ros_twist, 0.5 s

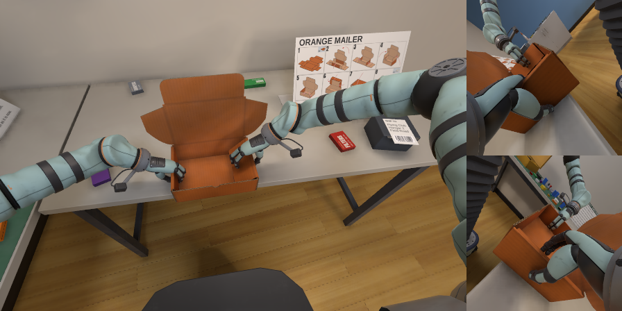R 470 -111 49, 0 13 -99, -3 99 13, 43, tips 13 12 104, 17 65 105, 3 69 105. L 463 108 15, 1 -17 -99, -4 99 -17, 4, tips 12 -32 103, 17 -49 104, 3 -49 106. Base. Head -8 49. Camera 107 -12 588, 59 -10 -80, -15 -99 1

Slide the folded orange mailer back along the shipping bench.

right_twist: {linear: {x: 0.000, y: -0.007, z: -0.028}, angular: {x: -0.19, y: -0.01, z: 0.00}}
right_gripper: {position: 0.018}
right_thumb: {thumb_x: 0.002, thumb_y: 0.014, thumb_z: -0.001}
right_index: {index_x: 0.000, index_y: -0.012, index_z: 0.000}
right_middle: {middle_x: 0.000, middle_y: -0.011, middle_z: -0.001}
left_twist: {linear: {x: 0.000, y: 0.000, z: 0.000}, angular: {x: 0.00, y: 0.00, z: 0.00}}
left_gripper: {position: 0.000}
left_thumb: {thumb_x: 0.000, thumb_y: 0.000, thumb_z: 0.000}
left_index: {index_x: 0.000, index_y: 0.000, index_z: 0.000}
left_middle: {middle_x: 0.000, middle_y: 0.000, middle_z: 0.000}
cmd_vel: {linear: {x: 0.000, y: 0.000}, angular: {z: 0.000}}
head: {pan: 0.00, tilt: 0.00}
